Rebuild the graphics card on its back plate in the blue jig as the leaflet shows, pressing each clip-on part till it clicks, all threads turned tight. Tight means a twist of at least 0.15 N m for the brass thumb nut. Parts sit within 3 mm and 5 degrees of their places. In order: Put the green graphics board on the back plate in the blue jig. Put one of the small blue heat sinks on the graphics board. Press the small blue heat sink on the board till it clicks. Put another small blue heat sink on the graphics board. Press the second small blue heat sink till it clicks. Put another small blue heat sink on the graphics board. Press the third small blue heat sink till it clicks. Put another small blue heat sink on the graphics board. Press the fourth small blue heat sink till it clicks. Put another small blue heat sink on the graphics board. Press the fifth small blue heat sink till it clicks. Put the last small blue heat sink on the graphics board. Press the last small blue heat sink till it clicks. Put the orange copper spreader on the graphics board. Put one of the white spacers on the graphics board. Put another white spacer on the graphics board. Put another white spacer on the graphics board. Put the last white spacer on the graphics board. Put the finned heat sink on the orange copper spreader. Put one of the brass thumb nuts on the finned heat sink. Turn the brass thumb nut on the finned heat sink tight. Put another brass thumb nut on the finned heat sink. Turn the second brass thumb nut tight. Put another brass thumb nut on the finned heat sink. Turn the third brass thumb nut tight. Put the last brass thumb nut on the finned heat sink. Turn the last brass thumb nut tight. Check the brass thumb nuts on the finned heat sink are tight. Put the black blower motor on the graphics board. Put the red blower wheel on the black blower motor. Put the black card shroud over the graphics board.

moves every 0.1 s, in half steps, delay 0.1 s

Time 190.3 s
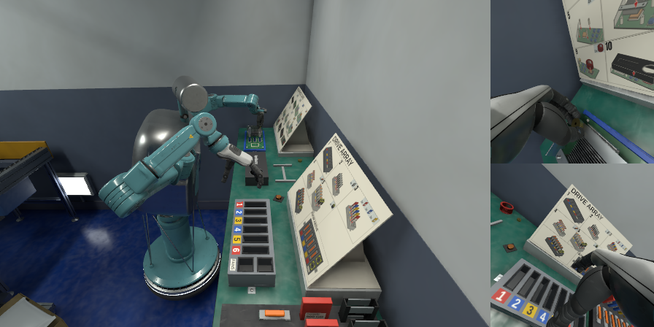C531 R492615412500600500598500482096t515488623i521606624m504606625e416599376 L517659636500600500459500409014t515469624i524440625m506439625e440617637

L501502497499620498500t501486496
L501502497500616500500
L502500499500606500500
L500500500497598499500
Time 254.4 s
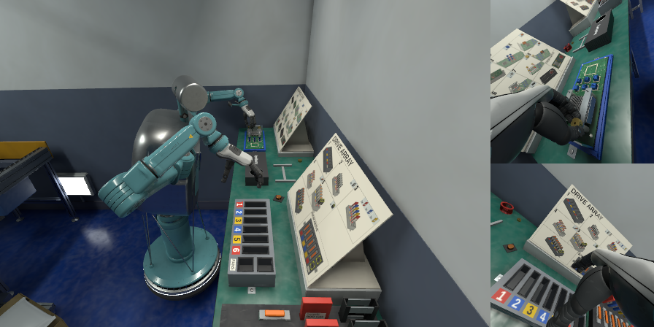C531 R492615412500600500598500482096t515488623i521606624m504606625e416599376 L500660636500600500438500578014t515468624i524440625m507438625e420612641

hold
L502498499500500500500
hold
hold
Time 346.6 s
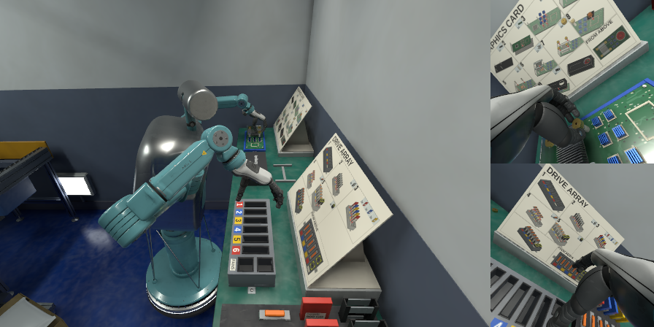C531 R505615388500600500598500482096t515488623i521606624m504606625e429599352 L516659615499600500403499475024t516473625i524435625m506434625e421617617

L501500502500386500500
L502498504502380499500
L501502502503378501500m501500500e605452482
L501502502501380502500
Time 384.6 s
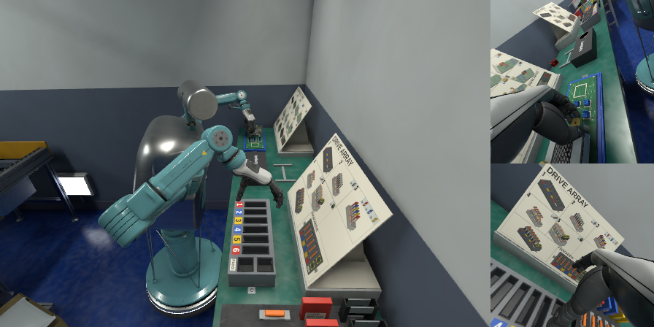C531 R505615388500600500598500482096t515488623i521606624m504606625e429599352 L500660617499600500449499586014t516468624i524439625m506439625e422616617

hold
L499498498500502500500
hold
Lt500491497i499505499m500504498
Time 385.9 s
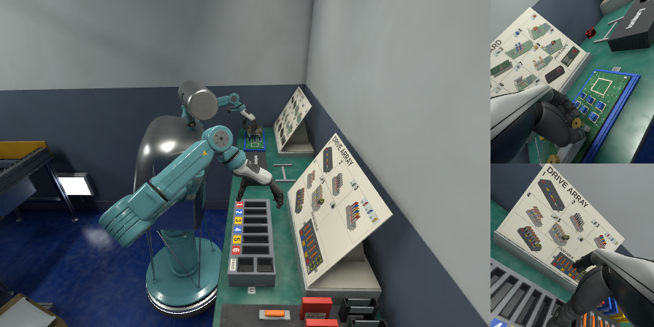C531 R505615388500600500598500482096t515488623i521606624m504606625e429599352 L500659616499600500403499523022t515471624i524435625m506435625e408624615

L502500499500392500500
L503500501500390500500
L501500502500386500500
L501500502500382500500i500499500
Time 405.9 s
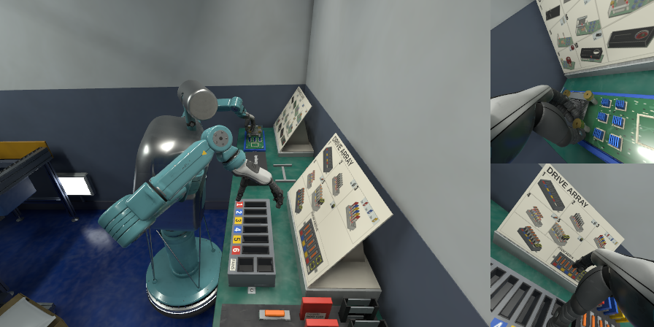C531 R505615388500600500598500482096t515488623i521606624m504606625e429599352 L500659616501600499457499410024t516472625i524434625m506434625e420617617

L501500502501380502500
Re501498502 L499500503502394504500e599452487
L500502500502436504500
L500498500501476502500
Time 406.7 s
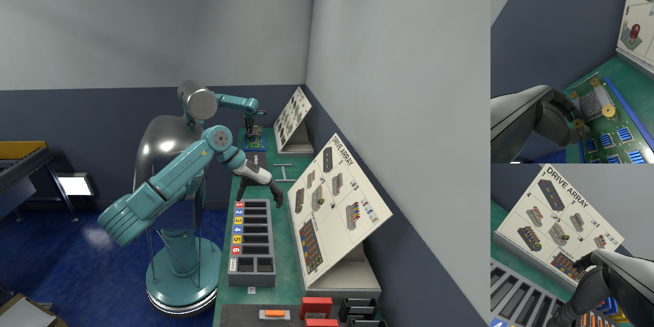C531 R505615388500600500598500482096t515488623i521606624m504606625e428598352 L500659616500600500527500404024t516472625i524434625m506434625e438608615

L500504500500508500500
L500500500500522500500t500499499i500506500m500505500
L499500503500558500500t500500499i500501500m500505500
L498502501498594501500t500494498i500502499m500501499
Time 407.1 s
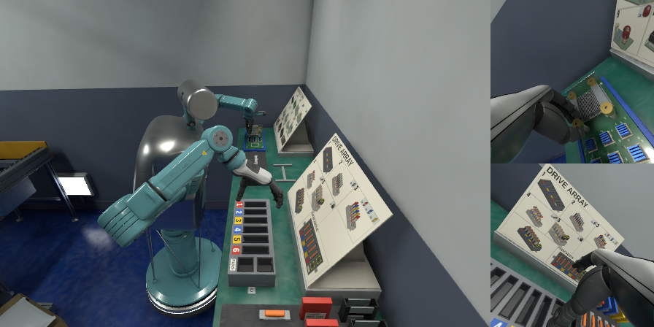C531 R505615388500600500598500482096t515488623i521606624m504606625e428598352 L500660616500600500507500400017t515470625i524439626m506438625e434610616

L499500498500612500500t501488497i499503498m500501498
L500500500499616498500t501483496i499506498m500502498
L500498500499618498500i499507498m500504499e400558489
L500498500499618498500m500505499
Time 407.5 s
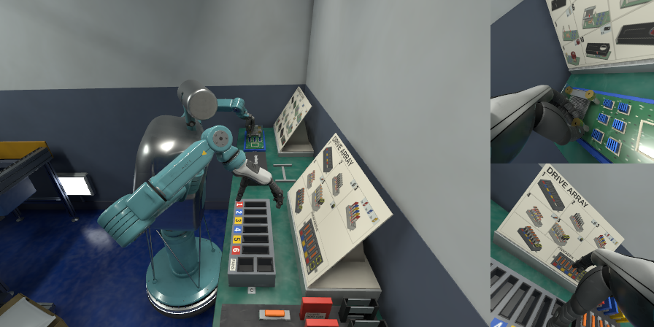C531 R505615388500600500598500482096t515488623i521606624m504606625e428598352 L500660616499600499440499420015t516467624i524438625m506438624e418618617

L501500502499614498500t500487496i499508498e445540486
L501500502499608498500m500505498
L501500502499606498500
L501500502499606498500
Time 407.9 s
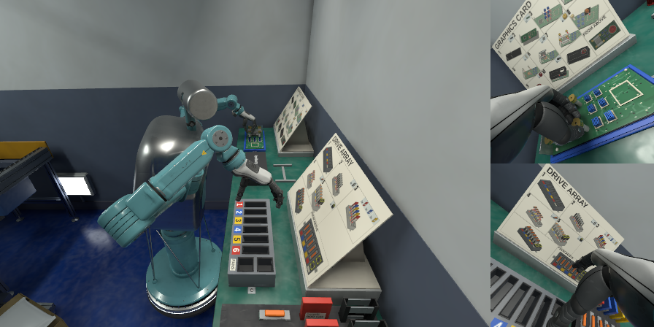C531 R505615388500600500598500482096t515488623i521606624m504606625e428599352 L500660616499600500401499487014t515467624i524439626m506438625e406625615

L501500502499610498500
L500500500500614500500
L502498499500618500500
L502498499498618501500
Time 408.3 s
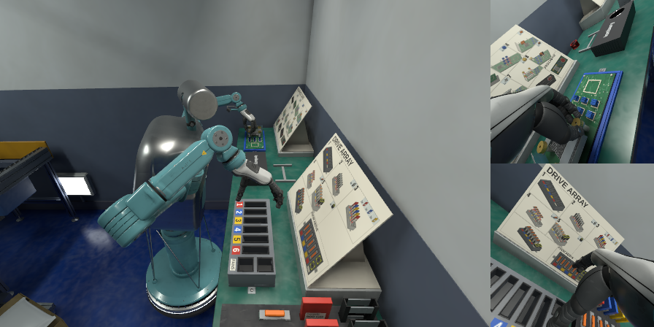C531 R505615388500600500598500482096t515488623i521606624m504606625e428599352 L500660617500600501429499570014t515467624i524439626m506438625e417618617

L502498499498588501500e587456502
L502498499500544500500
hold
hold
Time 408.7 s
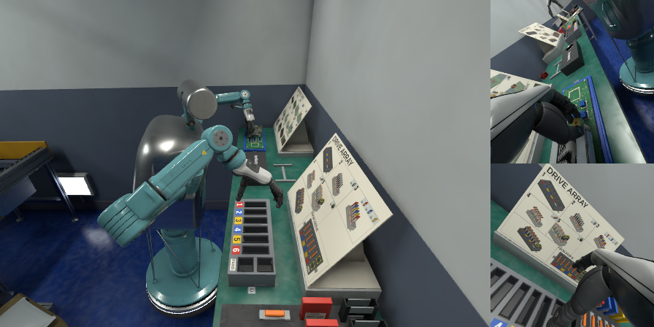C531 R505615388500600500598500482096t515488623i521606624m504606625e428598352 L500660617501600500462500592014t515467624i524439626m506438625e428613617

hold
L501496497501498502500t500493498i499504499m500502499
L502496499500488500500t499500500i500501500m500501500
L500496500497448499500t500501500i500499500m500499500
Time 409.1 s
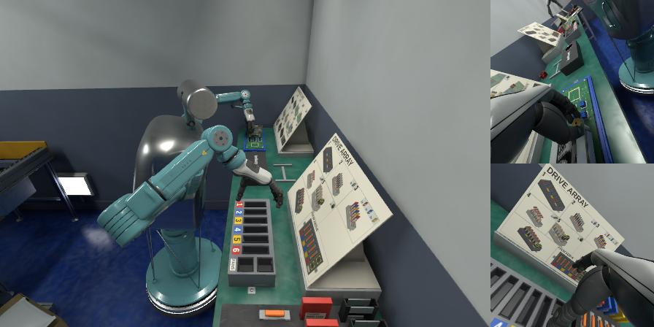C531 R505615388500600500598500482096t515488623i521606624m504606625e428598352 L500660617500600500459500591015t515468625i524439626m506438625e427613617

L498496501496406497500t500501500i500498500m500498500e411548497
L497496499495386496500t500501500i500497500m500497500e399566487
L499498498496382493500t501502500i500497500m500497500
L501498497496388493500t500503500i500497500m500497500
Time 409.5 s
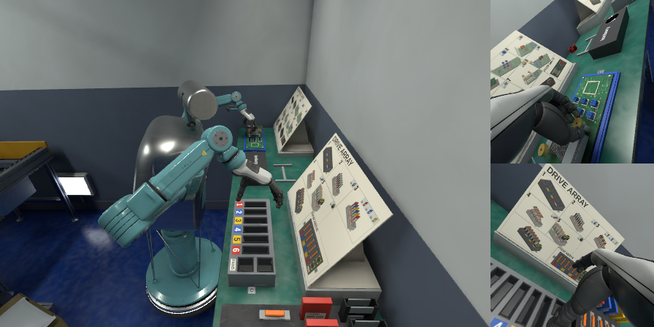C531 R505615388500600500598500482096t515488623i521606624m504606625e429599352 L500659617502600499413502549019t515470625i524436626m506436625e413621617

L499500498497394495500t501503500i500497500m500499500e451528485
L499500498499396494500
L499500498501396493500
L499500498502396495500i499500499e524486508
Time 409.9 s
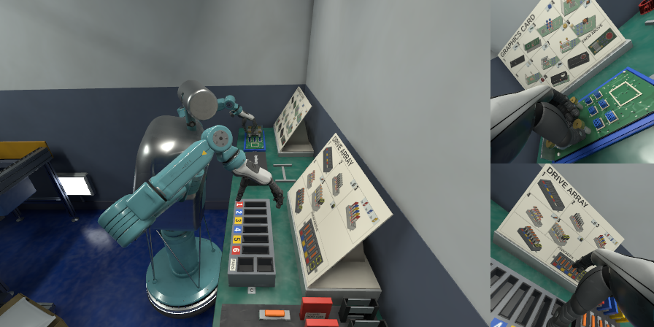C531 R505615388500600500598500482096t515488623i521606624m504606625e429599352 L500659616507600502406507466025t515473625i525433626m506434625e403627614

L502500499504394495500t500500499
L504500500504388495500
L504502500505382497500
L503504501506384499500e641424506
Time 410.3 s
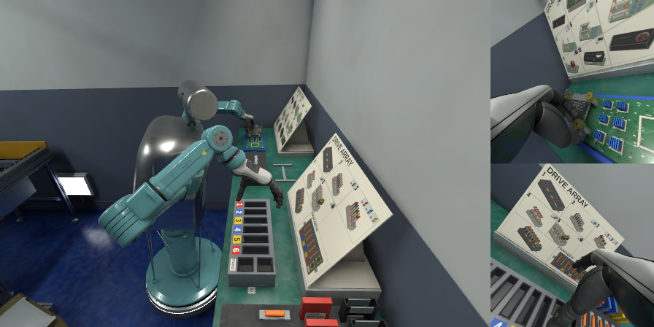C531 R505615388500600500598500482096t515488623i521606624m504606625e429599352 L500659616506599509449511415025t516473624i524433625m506434625e413621616

L502504499507422501500
L500500500505466502500
hold
Li500501500
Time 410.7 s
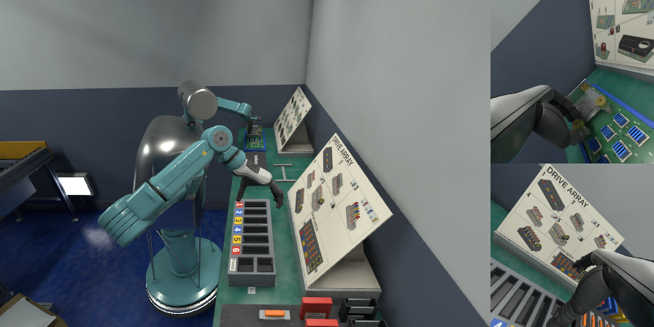C531 R505615388500600500598500482096t515488623i521606624m504606625e428599352 L500659616502599514492514401025t516473624i524433625m506434625e432611617

hold
L500502500t500496500i500504500m500504500
L500506500t500491500i500509500
L501508502500504500500i500504500m500504500
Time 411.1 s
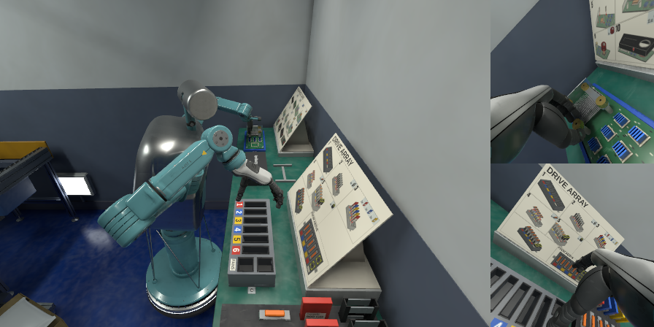C531 R505615388500600500598500482096t515488623i521606624m504606625e428599352 L500660616501599514492514401021t516472624i524435625m506436625e432611617

L498506501500510500500t499500500i500504500m500505500
L498504501500526500500t500498499i500501499m500502499
L498504501500550500500t501489496i499505498m500505497
L498502501500566500500t502480493i498508497m500507496
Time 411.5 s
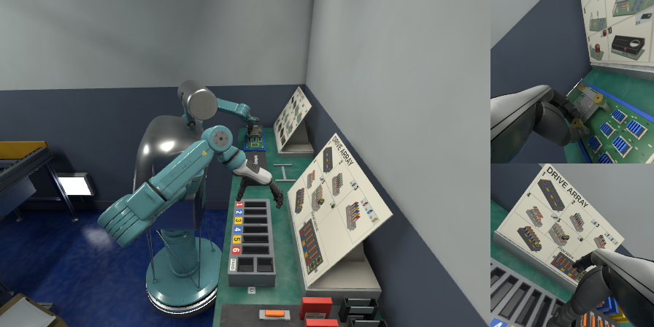C531 R505615388500600500598500482096t515488623i521606624m504606625e428599352 L500661616504599513473514405016t516469624i524439625m506439625e426614617

L498500501500572500500t502478492i498509497m500508496
L498500501499574498500t501480493
L499498503499574498500i499510497m499508497e414556482
L499500503500574500500
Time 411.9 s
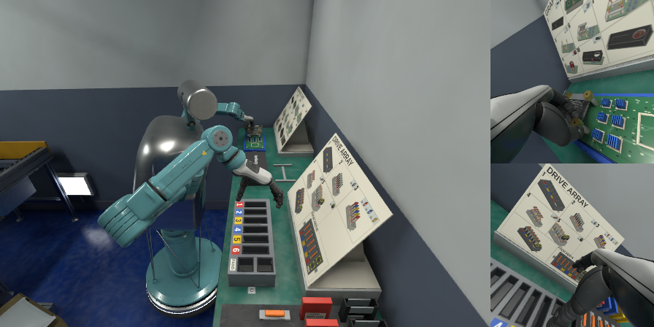C531 R505615388500600500598500482096t515488623i521606624m504606625e428599352 L500661616509599510434513426014t517467623i523439625m507439624e412621616

L499500503500574500500
L499500503499574498500
L499500503499574498500
L499500503499574498500e491506496
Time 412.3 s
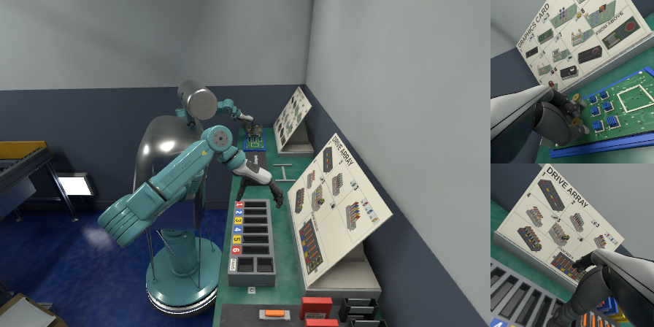C531 R505615388500600500598500482096t515488623i521606624m504606625e429599352 L500661616513599503404513476013t518467623i524440625m505439624e399629612

L501500502500574500500t498482494
L502500504500574500500t496484494i498508497m501507497e522496509
L502500504500574500500t495487496i498506498m501505498
L502498504501562497500t495485495i498507498m500506498
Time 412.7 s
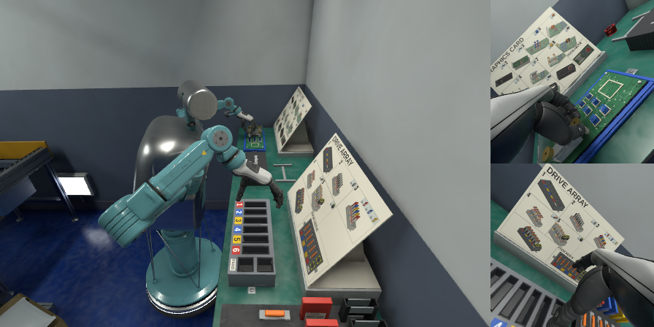C531 R505615388500600500598500482096t515488623i521606624m504606625e429599352 L500661616513599497403513521013t519467624i524440625m506439624e401629613

L501498502501534497500t494483494i498509497m500507497
Lt494481493m500508497
L502500499501502502500
hold
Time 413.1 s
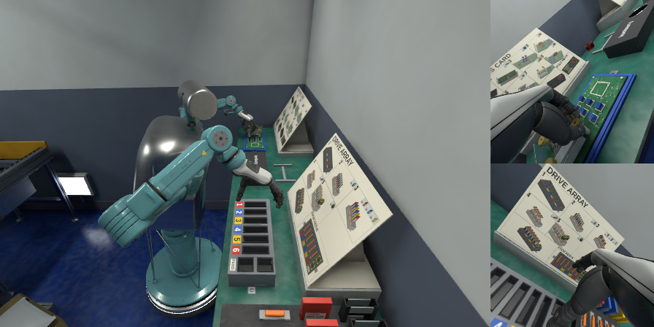C531 R505615388500600500598500482096t515488623i521606624m504606625e429599352 L500661616513599494410514541013t519467624i523439625m506439625e405627614

Lt495485495i499508497m500506497
L500498500500498500500t498494498i500503499m500502499
L502496499500492500500t500501500i500499500m500499500
L502496499501464502500t500501500i500499500m500499500
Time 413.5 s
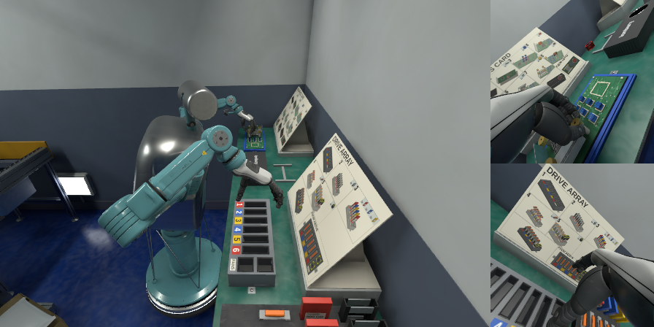C531 R505615388500600500598500482096t515488623i521606624m504606625e429599352 L500661617513599494409514540014t519468624i524439625m506439625e405627614

L499494498501432502500t500501500i500498500m500498500
L499494498502414499500t499501500i500497500m500497500
L500494496502410499500
L502494495500408500500
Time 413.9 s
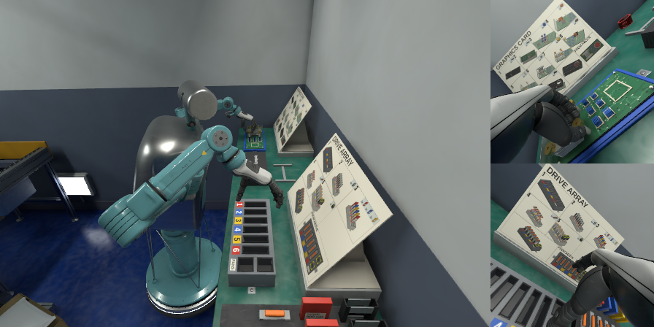C531 R505615388500600500598500482096t515488623i521606624m504606625e429599352 L500660616513599501401513493019t519470624i524436625m506436625e399628612

L504498498500404500500i500498500
L503502501499398498500t498501500m500499500
L503502501501414497500t497502500
L502500499502452499500
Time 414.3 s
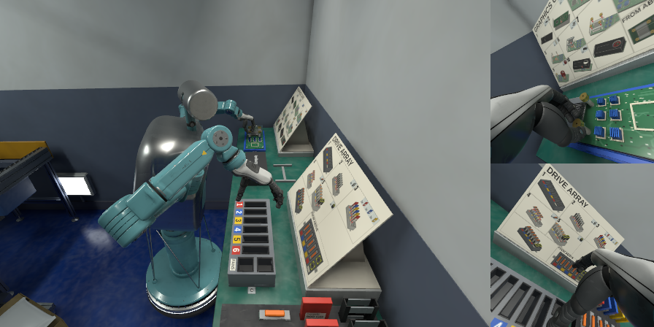C531 R505615388500600500598500482096t515488623i521606624m504606625e429599352 L500659616510599509428514432022t518471624i523434625m506435625e405623615

L500502500
hold
hold
L500504500t499498500i500502500m500501500
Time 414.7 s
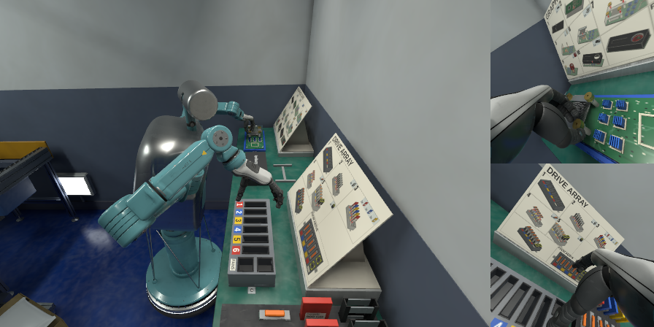C531 R505615388500600500598500482096t515488623i521606624m504606625e429599352 L500659616509599511437514423024t516472624i523434625m506434625e411621616

L500508500t499496500i500504500m500504500
L500508500500508500500i500504500
L498504501500518500500t500499500i500505500m500504500
L498500501500538500500t500501500i500505500m500504500e460526487
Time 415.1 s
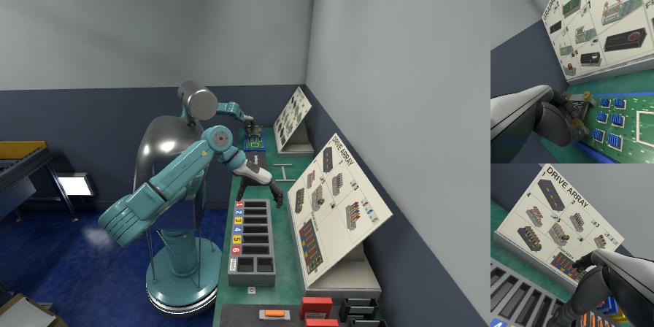C531 R505615388500600500598500482096t515488623i521606624m504606625e429599352 L500660616509599510434514426018t515470624i523438625m506437625e410621616

L499500503500558500500i500505500m500499500
L498502501498568501500t500492498i500503499m500502499
L498502501498568501500t501482495i499505497m500505497
L498502501500568500500t502477492i498509496m500510496
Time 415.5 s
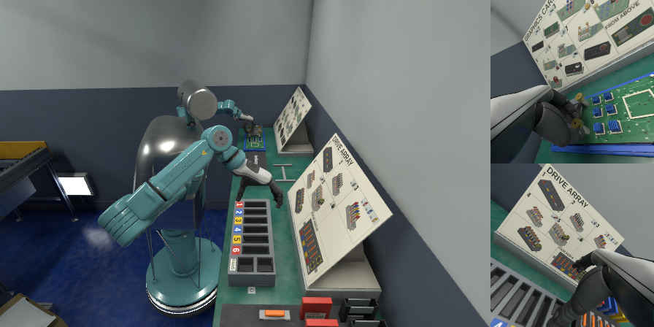C531 R505615388500600500598500482096t515488623i521606624m504606625e428599352 L500661616512599506410513458016t516470624i524440626m506438625e401626613

L499500503499570498500e488508495
L499500503499570498500t499483494i498508497m500508497
L501500502499570498500t497488497i499508498m500506498
L500498500502570499500t496488496i499509497
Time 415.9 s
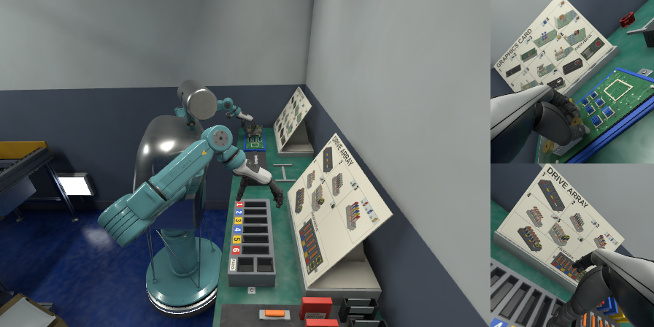C531 R505615388500600500598500482096t515488623i521606624m504606625e428599352 L500661617513599499401513505013t519467623i523438625m506440624e399627612

L502498499502566499500t495486496i499510497
L502498499499542498500t495483494i498511496m500506497
hold
L499498498500504500500t495480493i498511496m500507497
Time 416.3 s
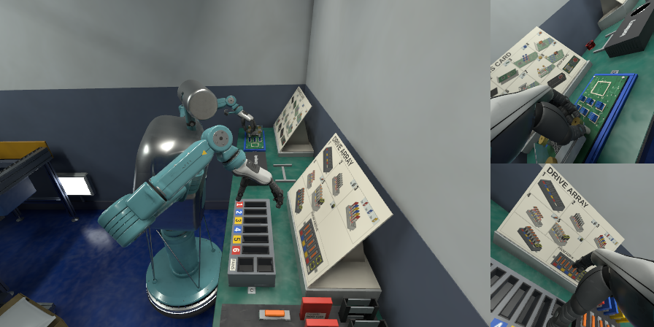C531 R505615388500600500598500482096t515488623i521606624m504606625e428599352 L500661617513599494409514540013t520468624i524439625m506441624e405624615

Lt494481493
hold
Lt496490497i499505498m500504498
L501496497500498500500t500501500i499500500m500501500
L501496497500478500500i500499500m500499500e486514494
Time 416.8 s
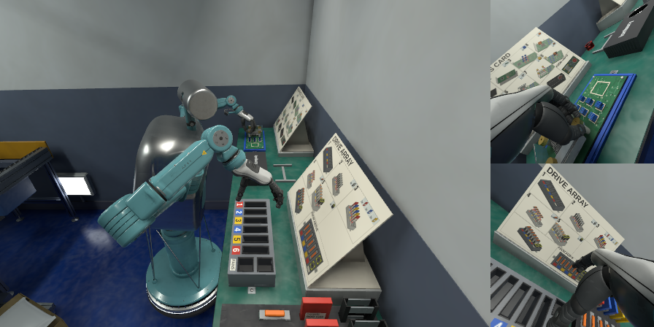C531 R505615388500600500598500482096t515488623i521606624m504606625e428599352 L500661617512599494410514541013t520467624i524439625m506440624e405624615

L499494498502444499500t500502500i500498500m500498500
L498494496500418500500t500501500i500498500m500497500
L498496496500410500500t500502500i500497500m500497500
L501498497500410500500e496500497
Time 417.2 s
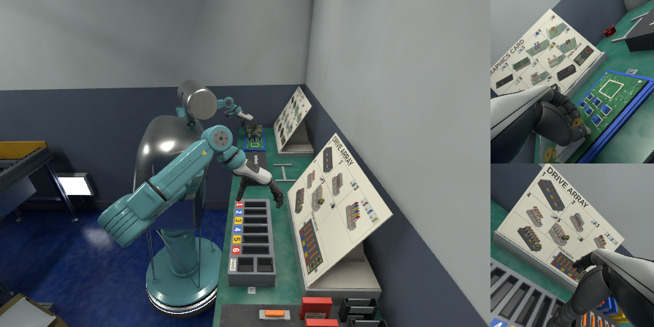C531 R505615388500600500598500482096t515488623i521606624m504606625e428598352 L500660616513599499401513508018t520470624i524437625m506438625e400627613

L502498499500422500500t500501500m500499499
L503498501501454497500
Lt498500500i500499500m500499500
Lt497501500m500498501
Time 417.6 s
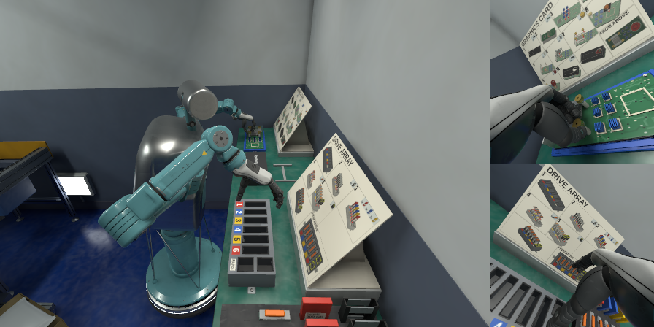C531 R505615388500600500598500482096t515488623i521606624m504606625e429599352 L500659616513599506411514457022t520472624i524435625m506436624e400626613

hold
Lt497499500i499502500m500500501
L500504500t498496500i499505500m500504500
L500508500
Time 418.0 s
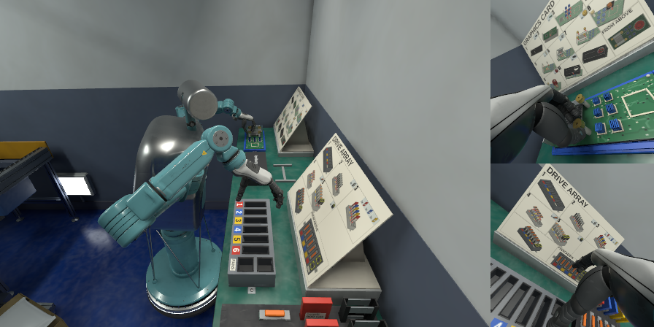C531 R505615388500600500598500482096t515488623i521606624m504606625e429599352 L500659616513599506411514457022t516472624i524435625m506435625e400626613

Lt499501500i500505500m500505500
L500504500500504500500i500505500m500504500
L500502500500506500500t500499500i500501500m500502500
L500500500500510500500t501488497i499505498m500504498
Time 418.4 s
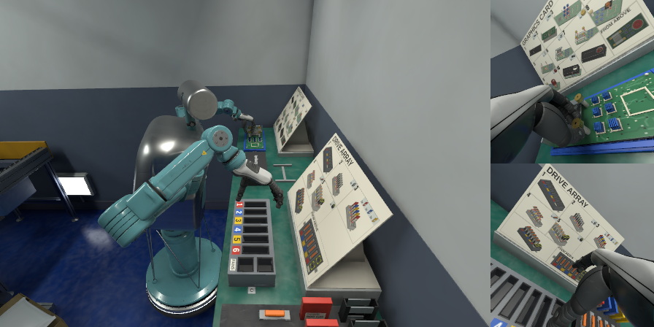C531 R505615388500600500598500482096t515488623i521606624m504606625e429599352 L500660616513599506410514459017t515472624i524440626m506440625e400626613

L500502500498524501500t502474491i498511495m500509495
L498502501498544501500t504465484i497518492m499515491
L498500501500554500500m499514493
L501500502500556500500t502468486m499514493e504508500
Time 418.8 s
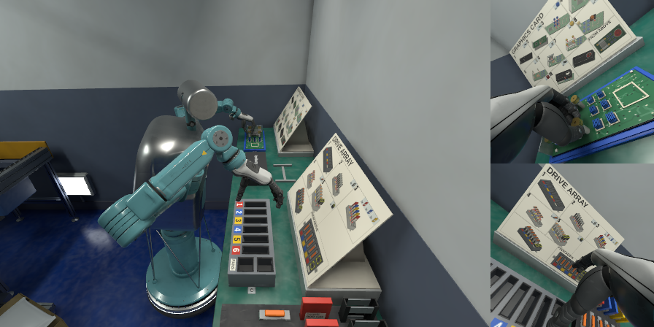C531 R505615388500600500598500482096t515488623i521606624m504606625e429599352 L500661616513599502403513480012t518467623i524440625m505441624e398626612

L501498502500556500500t500469486
L501498502502558499500t498470486
L501498502502558499500t495472488m502511495
L502498499500556500500t493474489m502510495
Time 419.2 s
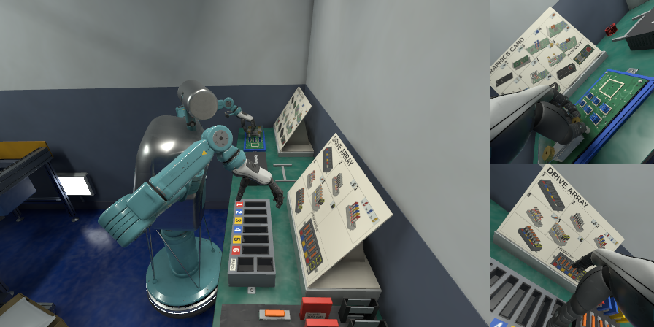C531 R505615388500600500598500482096t515488623i521606624m504606625e429599352 L500661617513599497403513519009t523465623i524439625m504443623e400626613

L502498499499540498500t491474489m502509496
Lt491475489m501507496
L499498494500506500500t490476490i497518493m500505497
Lt489477490
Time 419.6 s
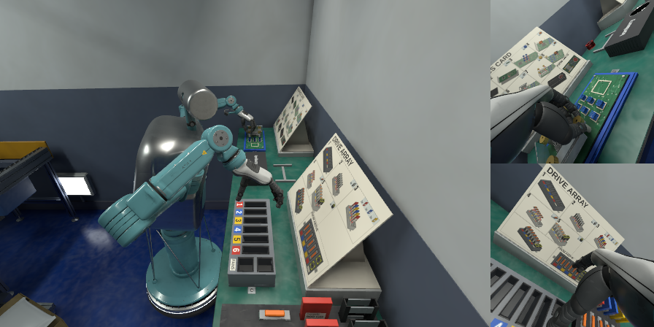C531 R505615388500600500598500482096t515488623i521606624m504606625e429599352 L500661617513599494409514540010t523466623i524438626m506445623e405624615

Lt488477491i497517494m500504498
Lt495487496i498510497m500502499
L499496494t500497500i499502500m501500500
Lt503500500i500499500m501500500
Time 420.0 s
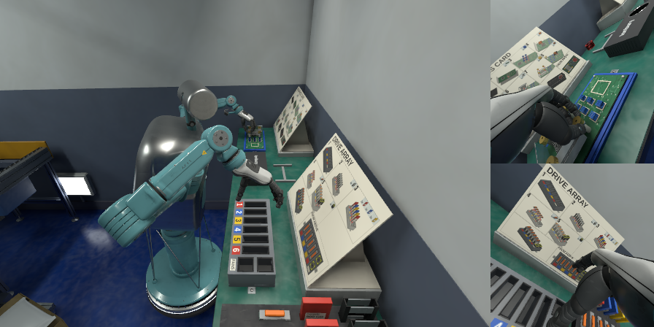C531 R505615388500600500598500482096t515488623i521606624m504606625e429599352 L500661617513599494410514540012t520467624i525438626m505444624e405624615

L499496494t502501500i500498500m500499500
L498492496t501501499i500498499m500499499
L498480496t501501499i500497500m500498499
L499472503500494500500t498505500i500495500m500492500
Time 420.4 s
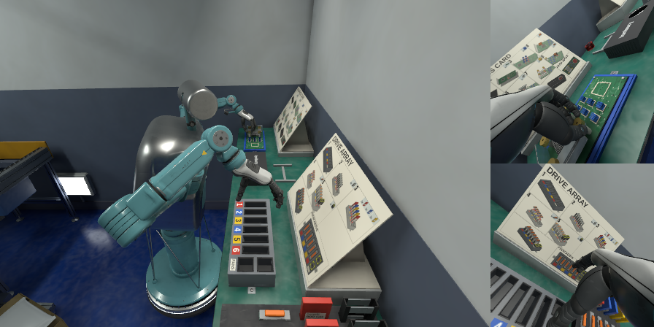C531 R505615388500600500598500482096t515488623i521606624m504606625e428599352 L500659617513599494410514541017t522470624i525436625m505441624e405624615

L500478513500484500500t495505500i499496500m501490501
L499488525501470502500t494504501
L500496536500458500500t495502500
L501498542500450500500
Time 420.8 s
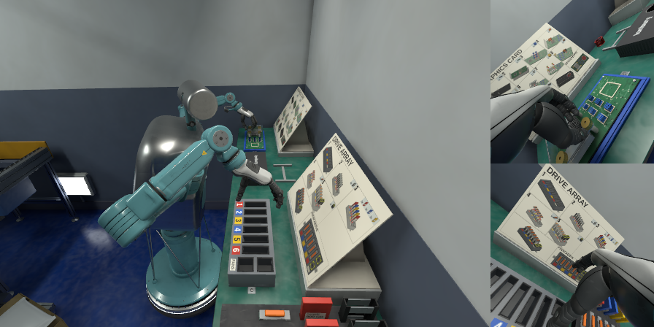C531 R505615388500600500598500482096t515488623i521606624m504606625e429599352 L500655620513599496405514527028t518475624i524432625m506432625e404624614

L501500545500448500500t498500500m500500501e486508494
L502500546500446500500e491510496
L503500546502446499500
L502502539502452499500
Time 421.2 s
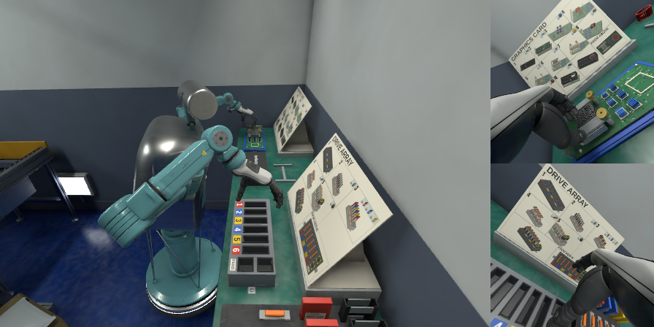C531 R505615388500600500598500482096t515488623i521606624m504606625e428599352 L501655631514599502402514485029t515475624i524431625m506432626e401625613

L500508531500462500500
L500516522500474500500
L501524511500486500500
L501526502
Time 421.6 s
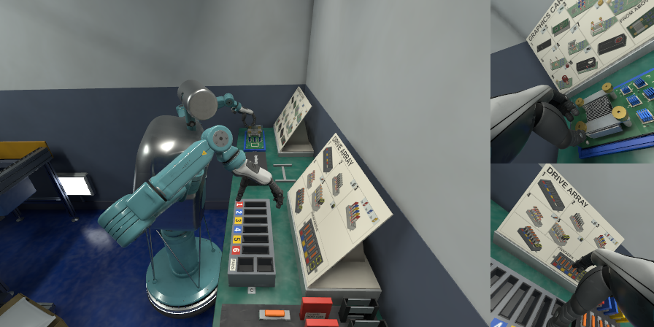C531 R505615388500600500598500482096t515488623i521606624m504606625e428599352 L501658636513599504407514465029t515475624i524431625m506432626e401625613

L500516500
hold
hold
L498502501t500495500i500505500m500505500
L498502501503502501500t500490500i500510500m500511500
